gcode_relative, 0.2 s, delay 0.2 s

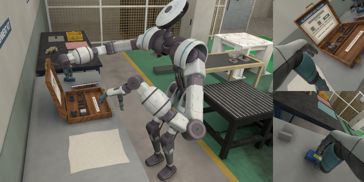R 609 -776 37, 0 0 -100, -58 -82 0, 24, tips 21 35 152, 30 79 154, 6 80 154. L 595 46 175, 14 -10 -98, -76 63 -17, 119, tips 22 14 152, 30 -130 154, 6 -130 154. Base. Camera 1146 1071 950, -51 -70 -49, -82 57 4

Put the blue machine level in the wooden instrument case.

T1 G91 G1 X1.7 Y21.6 Z31.5 A-0.5 B0.3 C6.7 S8.8
